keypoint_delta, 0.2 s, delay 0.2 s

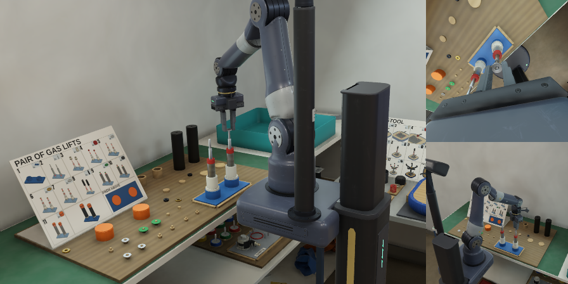R 27 516 1732, 0 100 0, 91 0 40, 23. Base. Camera 1589, -2 31 95, 100 6 0

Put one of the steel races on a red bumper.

R500524499522501510480501491 B500500500
